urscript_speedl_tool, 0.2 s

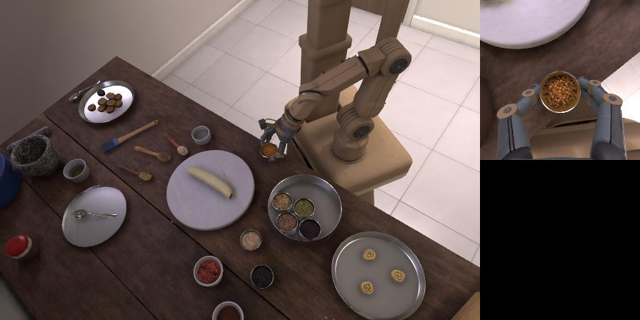R -21 846 577, -53 84 -14, -25 0 97, 52, tips 0 -34 123, 10 31 123, -10 33 123. Camera 874, -11 83 54, 99 13 0

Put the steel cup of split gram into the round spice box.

speedl(in_tool([0.000, 0.000, 0.000, 0.00, 0.00, 0.00]), a=5)
rq_move(172)
set_thumb([0.000, 0.026, -0.007])
set_index([0.000, -0.019, -0.004])
set_middle([0.000, -0.013, -0.003])
